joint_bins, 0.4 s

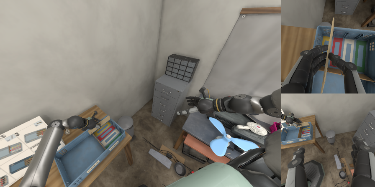R joints -4 146 -63 139 41 12 -173, 400 -395 406, 68 38 -62, 43 -90 -8, 126, tips 0 -75 145, 23 74 147, 0 74 147, -23 74 147. L joints 29 19 -15 79 -70 -48 120, 647 152 136, 39 -34 -86, -80 -58 -13, 0, tips 0 8 143, 23 -7 146, 0 -7 147, -23 -7 146. Torso joints 879. Base. Camera 134 -29 816, 72 -25 -64, -33 -94 0

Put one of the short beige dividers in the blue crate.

128 128 128 128 128 128 128 255 128 128 128 128 128 128 128 128 128 128 128 128 124 128 123 122 145 131 114 0 128 128 128 128 128 128 128 128 128 128 128 128 128 128 128 128
